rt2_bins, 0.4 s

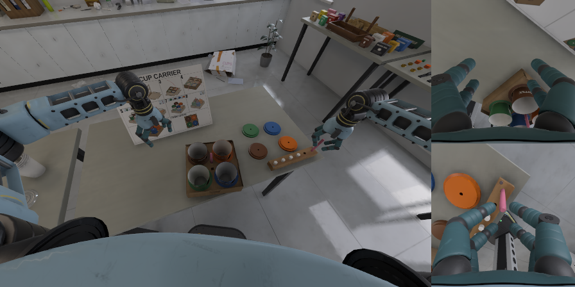R 511 -400 118, 0 0 -100, -55 -83 0, 18, tips 19 -18 131, 19 16 131, -19 18 131, -19 -16 131. L 464 278 152, 0 0 -100, 83 -55 0, 79, tips 19 48 131, 19 -47 131, -19 -48 131, -19 48 131. Base. Head 6 56. Camera 125 6 632, 55 6 -83, 10 -100 0

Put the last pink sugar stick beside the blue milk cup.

0 127 128 128 128 128 128 243 128 131 128 128 125 128 128 125 128 128 131 128 128 128 128 128 128 128 75 128 128 128 128 128 128 128 128 128 128 128 128 128 128 128 128 128
